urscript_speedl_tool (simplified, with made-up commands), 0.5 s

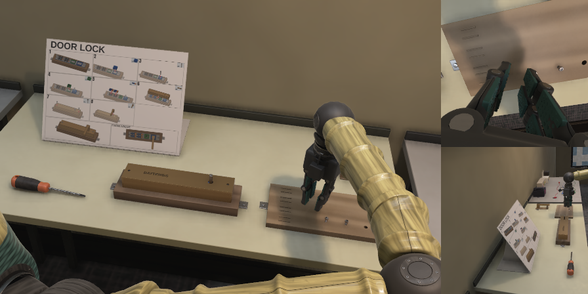R 275 827 868, -1 100 0, 81 1 -59, 24. Base. Camera 910, 3 62 79, 100 -5 0

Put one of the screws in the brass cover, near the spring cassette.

speedl(in_tool([0.037, 0.073, 0.036, -0.01, 0.00, 0.53]), a=5)
rq_move(200)
set_base([0.000, 0.000, 0.000])
